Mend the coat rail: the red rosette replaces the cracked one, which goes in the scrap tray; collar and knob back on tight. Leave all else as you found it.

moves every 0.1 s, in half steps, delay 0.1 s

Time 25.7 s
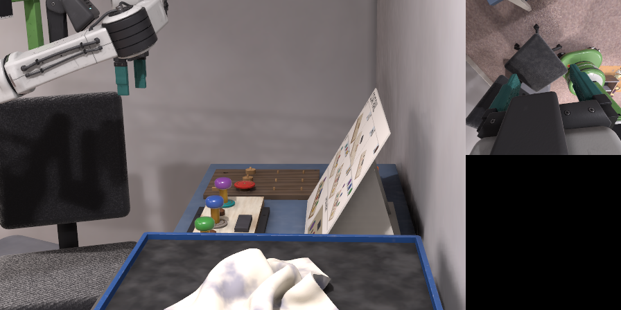C515 R435583742500600500470500405094e446537661

hold
B501498503
B504494511
B508487521
B513479533
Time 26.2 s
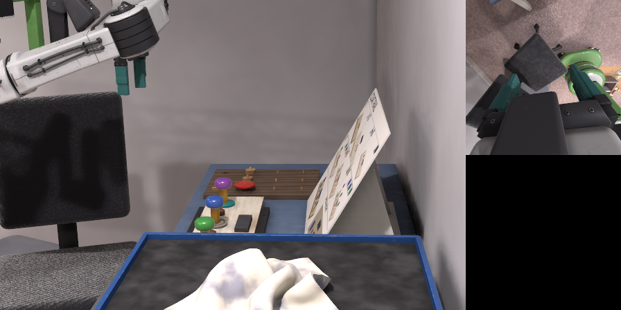C515 R435583743500600500471500404094e447537662

B517473544
B519470551
B523466558
B528462565
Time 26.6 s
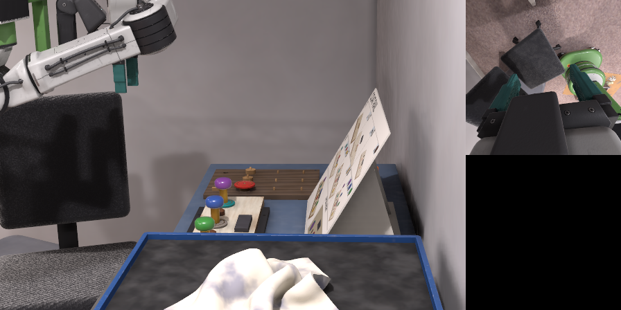C515 R430583750500600500483500401094e452535673

B530459571
B531457575
B533456578
B533455579
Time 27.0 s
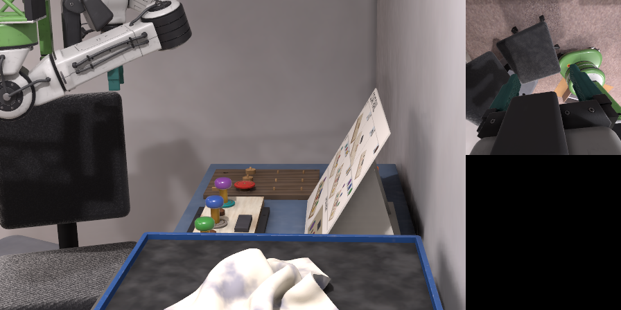C515 R421582761500600500507500400094e460535689

B531455578
B533456576
B531458572
B527461567
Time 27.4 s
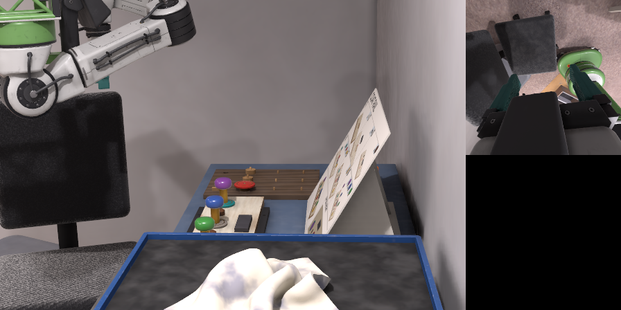C515 R409583770500600500530500405094e465537708

B525464561
B522468553
B517474544
B513480534
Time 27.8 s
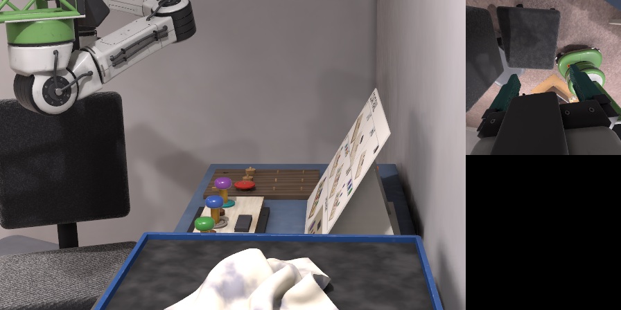C515 R399583774500600500546500411094e465537724

B509486524
B505492513
hold
hold
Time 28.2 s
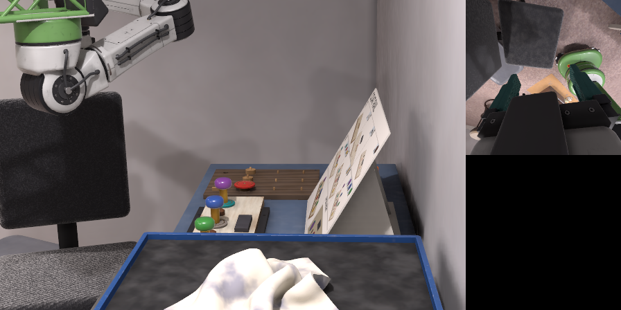C515 R395583775500600500552500414094e464537731

hold
R528504497500520500460
R556508494500544500500
R586512490500564500500
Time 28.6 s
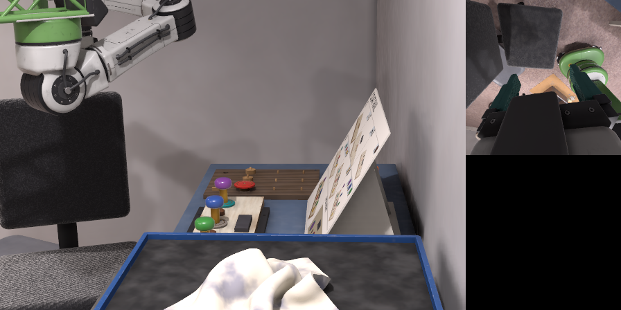C515 R399583775500600500543500410094e465537730

R600512487500576500500
R609514482500584500500
R608516478500586500500
R607516473500584500500
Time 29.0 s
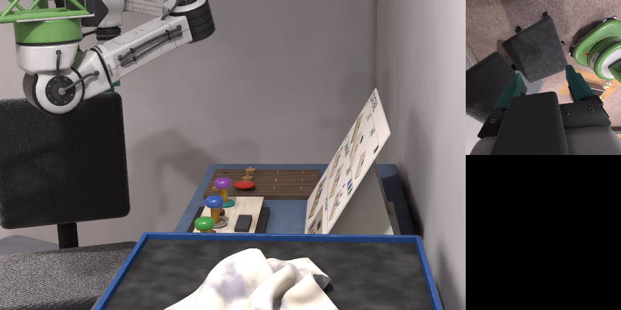C515 R420586772500600500489500401075e476536715

R605514465500584500500
R601514460500586498500
R600516456500586498500
R599516450500586500500
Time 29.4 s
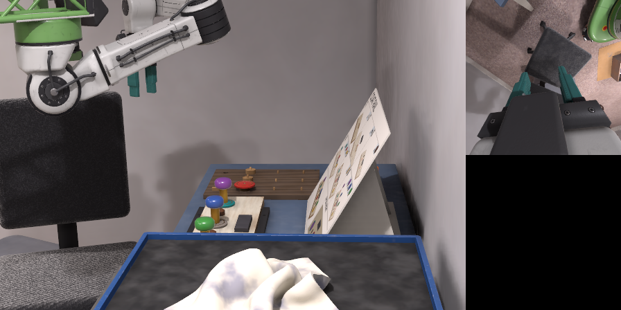C515 R441590764500600500433500426054e485535697

R595516445500586500500
R592516439500586500500
R588514434500586500500
R585514429500586500500
